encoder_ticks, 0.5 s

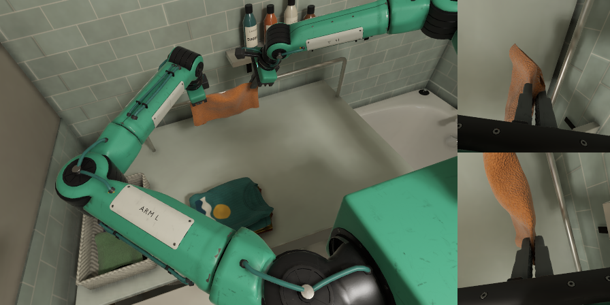R joints 111 7 -112 76 -88 53 -14, 738 77 300, 48 23 -85, 88 -12 46, 5. L joints 97 46 -89 90 78 -73 -44, 740 273 299, 46 -7 -89, 89 3 46, 5. Torso joints 695. Base. Camera 5 320 820, 66 -10 -74, -29 -95 -13
3310,2133,775,2915,1044,2654,1885,5,3146,2575,1036,3070,2933,1215,1550,5,695,0,0,2048

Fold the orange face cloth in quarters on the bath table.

3300,2203,751,2987,1004,2623,1900,0,3120,2533,1029,3087,2894,1225,1615,4,695,0,0,2048
